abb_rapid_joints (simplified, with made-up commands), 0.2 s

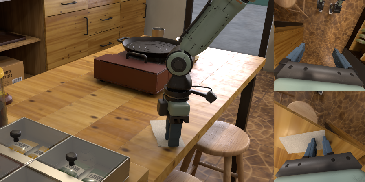R joints -12 27 -66 119 34 32 -23, 208 -438 764, 0 -1 -100, 78 63 -1, 24. L joints -40 34 -2 80 -21 73 44, 358 -61 962, 0 0 -100, 0 100 0, 94. Torso joints 272. Camera 979 -118 1250, -80 -46 -39, -51 86 5
T_ROB_R: MoveAbsJ [-12.4,27.5,-65.5,118.5,34.1,31.6,-23.1], v10, fine, tool0;
T_ROB_R: g_MoveTo 23.8;
T_ROB_L: MoveAbsJ [-40.2,33.6,-2.3,80.2,-20.9,72.8,44.0], v10, fine, tool0;
T_ROB_L: g_MoveTo 94.0;
Set_torso [271.6];

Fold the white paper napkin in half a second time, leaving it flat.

T_ROB_R: MoveAbsJ [-12.6,22.4,-61.2,124.2,26.3,26.1,-41.2], v150, fine, tool0;
T_ROB_L: MoveAbsJ [-40.2,33.6,-2.3,80.2,-20.9,72.8,44.1], v10, fine, tool0;
